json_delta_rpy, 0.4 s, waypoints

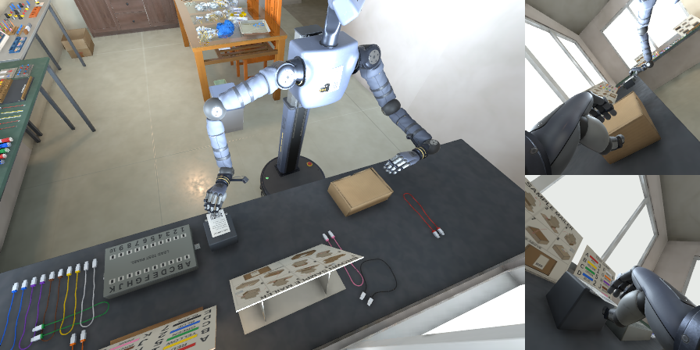R 402 -670 80, 72 -48 -50, 42 -28 87, 26, tips 15 27 124, 21 67 125, 4 68 125, -12 68 121, -27 70 110. L 506 176 112, 1 -64 -77, -2 77 -64, 39, tips 15 -20 125, 21 -74 125, 4 -74 125, -12 -75 122, -28 -77 109. Base. Camera 929 -693 1012, -55 25 -80, 39 92 2

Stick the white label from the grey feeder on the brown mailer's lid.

{"right": {"position": {"x": -0.4, "y": -0.2, "z": -0.1}, "grip": 0.13, "thumb": {"thumb_x": 0.1, "thumb_y": 6.9, "thumb_z": 0.0}, "index": {"index_x": 0.0, "index_y": -7.9, "index_z": 0.1}, "middle": {"middle_x": 0.0, "middle_y": -8.1, "middle_z": 0.1}, "ring": {"ring_x": 0.0, "ring_y": -7.9, "ring_z": 0.0}, "little": {"little_x": -0.1, "little_y": -9.1, "little_z": 0.0}}, "left": {"position": {"x": 0.0, "y": 0.1, "z": -0.1}, "thumb": {"thumb_x": 0.1, "thumb_y": 0.0, "thumb_z": 0.0}, "index": {"index_x": 0.0, "index_y": -0.2, "index_z": 0.0}, "middle": {"middle_x": 0.2, "middle_y": 0.3, "middle_z": 0.2}, "little": {"little_x": 0.1, "little_y": -0.2, "little_z": 0.0}}}
